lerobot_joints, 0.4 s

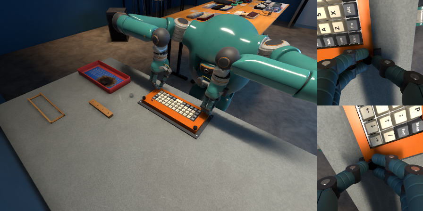R joints 118 70 -70 129 102 -91 102, 399 -139 44, 0 -1 -100, 96 -28 0, 5, tips 0 -11 145, 12 11 146, -12 11 147. L joints 115 69 -66 129 -79 93 -102, 399 134 44, 0 0 -100, -99 15 0, 4, tips 0 11 145, 12 -10 146, -12 -11 147. Torso joints 316. Base. Camera 889 248 501, -56 -45 -69, -63 77 1
{"right_j1.pos": 118.2, "right_j2.pos": 70.3, "right_j3.pos": -69.6, "right_j4.pos": 129.2, "right_j5.pos": 101.7, "right_j6.pos": -91.0, "right_j7.pos": 102.3, "right_grip.pos": 4, "right_thumb_x.pos": 0.0, "right_thumb_y.pos": -11.0, "right_thumb_z.pos": 145.2, "right_index_x.pos": 11.5, "right_index_y.pos": 10.9, "right_index_z.pos": 145.8, "right_middle_x.pos": -11.5, "right_middle_y.pos": 10.6, "right_middle_z.pos": 146.5, "left_j1.pos": 115.3, "left_j2.pos": 69.0, "left_j3.pos": -65.9, "left_j4.pos": 129.1, "left_j5.pos": -79.1, "left_j6.pos": 92.7, "left_j7.pos": -101.5, "left_grip.pos": 3, "left_thumb_x.pos": 0.0, "left_thumb_y.pos": 10.8, "left_thumb_z.pos": 145.1, "left_index_x.pos": 11.5, "left_index_y.pos": -10.0, "left_index_z.pos": 146.2, "left_middle_x.pos": -11.5, "left_middle_y.pos": -10.9, "left_middle_z.pos": 147.2, "t1.pos": 316.4, "forward.pos": 0.0, "left.pos": 0.0, "turn_left.pos": 0.0}

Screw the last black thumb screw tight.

{"right_j1.pos": 120.0, "right_j2.pos": 70.3, "right_j3.pos": -71.8, "right_j4.pos": 128.8, "right_j5.pos": 101.9, "right_j6.pos": -89.8, "right_j7.pos": 156.7, "right_grip.pos": 0, "right_thumb_x.pos": 0.0, "right_thumb_y.pos": -0.3, "right_thumb_z.pos": 140.4, "right_index_x.pos": 11.5, "right_index_y.pos": 4.0, "right_index_z.pos": 143.0, "right_middle_x.pos": -11.5, "right_middle_y.pos": 3.1, "right_middle_z.pos": 143.7, "left_j1.pos": 112.1, "left_j2.pos": 68.6, "left_j3.pos": -62.2, "left_j4.pos": 128.5, "left_j5.pos": -79.4, "left_j6.pos": 95.0, "left_j7.pos": -156.5, "left_grip.pos": 0, "left_thumb_x.pos": 0.0, "left_thumb_y.pos": 0.6, "left_thumb_z.pos": 141.2, "left_index_x.pos": 11.5, "left_index_y.pos": -3.8, "left_index_z.pos": 143.9, "left_middle_x.pos": -11.5, "left_middle_y.pos": -2.0, "left_middle_z.pos": 143.9, "t1.pos": 316.5, "forward.pos": 0.0, "left.pos": 0.0, "turn_left.pos": 0.0}
